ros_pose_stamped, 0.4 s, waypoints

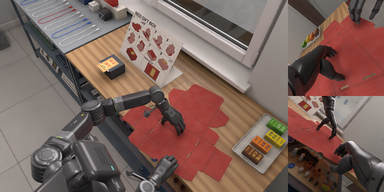R 393 -58 15, 49 -1 -87, 87 -1 49, 45, tips 15 17 124, 21 77 125, 4 77 125, -12 78 122, -27 81 109. L 579 35 16, 6 -1 -100, 0 100 -1, 84, tips 16 3 125, 22 -96 125, 4 -95 125, -12 -97 121, -27 -96 107. Base. Camera -34 -258 1115, 50 38 -78, 60 -80 -1
right_pose: {position: {x: 0.3928, y: -0.0577, z: 0.0154}, orientation: {x: 0.687, y: 0.682, z: 0.176, w: 0.180}}
right_gripper: {position: 0.0451}
right_thumb: {thumb_x: 0.0154, thumb_y: 0.0170, thumb_z: 0.1245}
right_index: {index_x: 0.0205, index_y: 0.0768, index_z: 0.1255}
right_middle: {middle_x: 0.0037, middle_y: 0.0773, middle_z: 0.1253}
right_ring: {ring_x: -0.0122, ring_y: 0.0783, ring_z: 0.1216}
right_little: {little_x: -0.0274, little_y: 0.0807, little_z: 0.1092}
left_pose: {position: {x: 0.5794, y: 0.0351, z: 0.0165}, orientation: {x: 0.002, y: 1.000, z: -0.005, w: 0.031}}
left_gripper: {position: 0.0841}
left_thumb: {thumb_x: 0.0157, thumb_y: 0.0034, thumb_z: 0.1247}
left_index: {index_x: 0.0221, index_y: -0.0961, index_z: 0.1253}
left_middle: {middle_x: 0.0040, middle_y: -0.0953, middle_z: 0.1252}
left_ring: {ring_x: -0.0123, ring_y: -0.0965, ring_z: 0.1214}
left_little: {little_x: -0.0275, little_y: -0.0956, little_z: 0.1067}
base: {forward: 0.0000, left: 0.0000, turn_left: 0.000}

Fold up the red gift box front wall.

right_pose: {position: {x: 0.3937, y: -0.0576, z: 0.0136}, orientation: {x: 0.687, y: 0.682, z: 0.176, w: 0.179}}
right_gripper: {position: 0.0467}
right_thumb: {thumb_x: 0.0154, thumb_y: 0.0162, thumb_z: 0.1245}
right_index: {index_x: 0.0215, index_y: 0.0777, index_z: 0.1255}
right_middle: {middle_x: 0.0040, middle_y: 0.0783, middle_z: 0.1253}
right_ring: {ring_x: -0.0122, ring_y: 0.0781, ring_z: 0.1216}
right_little: {little_x: -0.0272, little_y: 0.0807, little_z: 0.1091}
left_pose: {position: {x: 0.5780, y: 0.0364, z: 0.0028}, orientation: {x: 0.003, y: 1.000, z: 0.000, w: 0.026}}
left_gripper: {position: 0.0666}
left_thumb: {thumb_x: 0.0154, thumb_y: -0.0119, thumb_z: 0.1256}
left_index: {index_x: 0.0208, index_y: -0.0888, index_z: 0.1269}
left_middle: {middle_x: 0.0038, middle_y: -0.0911, middle_z: 0.1251}
left_ring: {ring_x: -0.0124, ring_y: -0.0972, ring_z: 0.1215}
left_little: {little_x: -0.0282, little_y: -0.0969, little_z: 0.1062}
base: {forward: 0.0000, left: -0.0002, turn_left: 0.000}
